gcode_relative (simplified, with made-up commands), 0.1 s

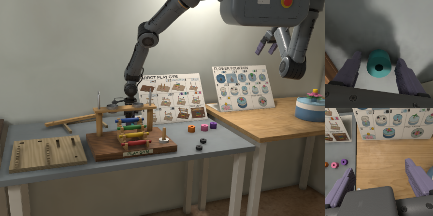R 408 -257 435, 47 17 -87, 34 -94 0, 94. L 410 491 23, 1 1 -100, 94 -34 0, 63. Base. Camera -1279 653 615, 94 -19 -28, -19 -98 3

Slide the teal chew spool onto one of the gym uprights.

T2 G91 G1 X0.0 Y0.0 Z0.0 A0.0 B0.0 C0.0 S27.0
